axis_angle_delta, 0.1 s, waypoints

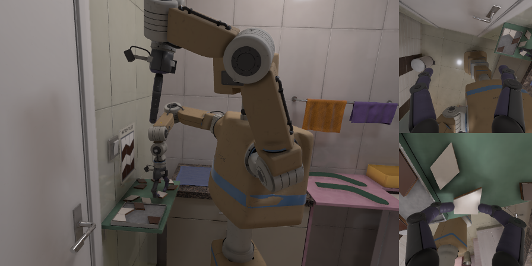R 301 -307 33, -4 3 -100, -55 -83 0, 42, tips 0 -28 131, 0 30 131. L 333 196 513, 15 0 -99, 0 -100 0, 126, tips 0 75 146, 0 -74 147. Base. Camera 329 816 604, -18 -96 -22, -98 17 4

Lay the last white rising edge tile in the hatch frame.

right position: 0.7 0.2 0.5; rotation: 0.00 0.02 -1.00 8.6; gripper: 2.7; thumb: 0.0 0.5 -0.2; index: 0.0 -0.8 -0.3
left position: 0.0 0.0 -0.1; rotation: -1.00 0.08 0.00 0.1
base: 0.0 0.0 0.0
